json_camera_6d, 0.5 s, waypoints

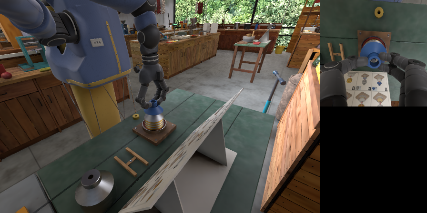R -30 -9 613, 3 85 52, 64 -42 65, 22, tips 0 -24 158, 15 21 160, -15 21 160. Base. Camera 452, -3 -85 -52
{"arm": {"position": [-0.030, -0.009, 0.613], "rotation": [-0.767, -0.316, 0.558, 0.641, -0.416, 0.645], "gripper": 0.022, "thumb": [0.000, -0.024, 0.158], "index": [0.015, 0.021, 0.160], "middle": [-0.015, 0.021, 0.160]}, "base": [0.000, 0.000, 0.000]}

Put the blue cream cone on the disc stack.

{"arm": {"position": [-0.031, -0.003, 0.617], "rotation": [-0.767, -0.316, 0.558, 0.641, -0.416, 0.645], "gripper": 0.008, "thumb": [0.000, -0.019, 0.156], "index": [0.015, 0.016, 0.158], "middle": [-0.015, 0.015, 0.157]}, "base": [0.000, 0.000, 0.000]}
